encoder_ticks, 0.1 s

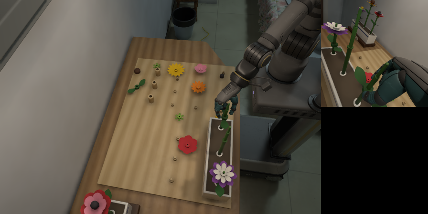R joints -60 -7 -13 131 3 14 23, 315 318 190, -14 30 -95, 89 45 1, 18, tips 12 17 104, 13 60 105, 6 36 62. Torso joints 573. Base. Camera 415 735 878, 16 -51 -85, -98 -18 -7
1367,1968,1903,3536,2083,2212,2313,18,12,17,104,13,60,105,6,36,62,573,0,0,2048

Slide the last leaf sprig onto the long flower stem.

1387,1911,1927,3464,2045,2341,2350,18,12,18,104,13,61,105,6,36,62,573,0,0,2048
